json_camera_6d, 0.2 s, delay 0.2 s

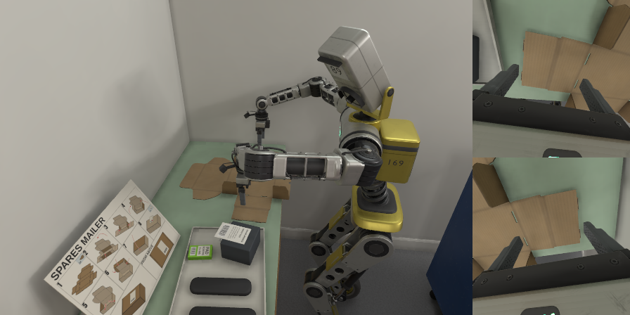R 136 -94 1602, 2 90 44, 21 -43 88, 110. L 40 144 1221, 6 80 60, 21 -60 78, 110. Base. Camera 1641, -5 -85 -52
{"right": {"position": [0.136, -0.094, 1.602], "rotation": [-0.977, -0.073, 0.202, 0.213, -0.433, 0.876], "gripper": 0.110}, "left": {"position": [0.040, 0.144, 1.221], "rotation": [-0.976, -0.074, 0.202, 0.206, -0.597, 0.776], "gripper": 0.110}, "base": [0.000, 0.000, 0.000]}

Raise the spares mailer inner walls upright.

{"right": {"position": [0.160, -0.027, 1.654], "rotation": [-0.976, -0.069, 0.205, 0.214, -0.444, 0.870], "gripper": 0.110}, "left": {"position": [0.058, 0.223, 1.251], "rotation": [-0.976, -0.069, 0.206, 0.207, -0.588, 0.782], "gripper": 0.110}, "base": [0.000, 0.000, 0.000]}
